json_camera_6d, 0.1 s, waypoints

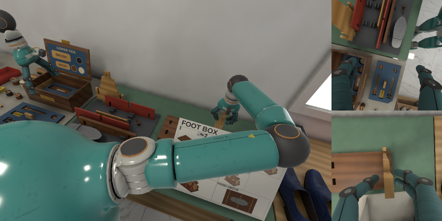R 271 41 807, 3 58 82, 95 23 -20, 33, tips 0 -26 146, 12 25 147, -12 25 147. L -517 -123 720, 15 75 64, -10 66 -75, 126, tips 0 75 145, 12 -74 147, -12 -74 147. Base. Camera 711, 11 -74 -66
{"right": {"position": [0.271, 0.041, 0.807], "rotation": [0.303, -0.784, 0.542, 0.953, 0.231, -0.198], "gripper": 0.033, "thumb": [0.000, -0.026, 0.146], "index": [0.012, 0.025, 0.147], "middle": [-0.012, 0.025, 0.147]}, "left": {"position": [-0.517, -0.123, 0.720], "rotation": [0.984, -0.043, -0.175, -0.104, 0.657, -0.747], "gripper": 0.126, "thumb": [0.000, 0.075, 0.145], "index": [0.012, -0.074, 0.147], "middle": [-0.012, -0.074, 0.147]}, "base": [0.000, 0.000, 0.000]}

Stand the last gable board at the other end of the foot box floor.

{"right": {"position": [0.277, -0.004, 0.769], "rotation": [0.302, -0.784, 0.543, 0.953, 0.229, -0.200], "gripper": 0.042, "thumb": [0.000, -0.031, 0.145], "index": [0.012, 0.030, 0.147], "middle": [-0.012, 0.030, 0.147]}, "left": {"position": [-0.517, -0.125, 0.720], "rotation": [0.984, -0.043, -0.175, -0.104, 0.657, -0.747], "gripper": 0.126, "thumb": [0.000, 0.075, 0.145], "index": [0.012, -0.074, 0.147], "middle": [-0.012, -0.074, 0.147]}, "base": [0.000, 0.000, 0.000]}
